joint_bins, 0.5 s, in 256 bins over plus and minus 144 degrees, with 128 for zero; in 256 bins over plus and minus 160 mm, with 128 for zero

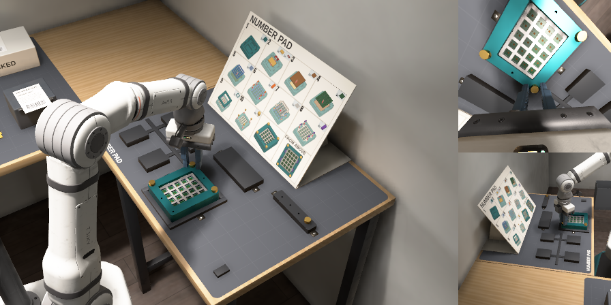R joints -39 10 108 0 62 164, 407 285 45, 0 0 -100, -82 57 0, 22. Torso joints 252. Camera 134 -634 985, 27 67 -69, 93 -38 0

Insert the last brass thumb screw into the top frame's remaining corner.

129 127 127 128 130 125 54 128
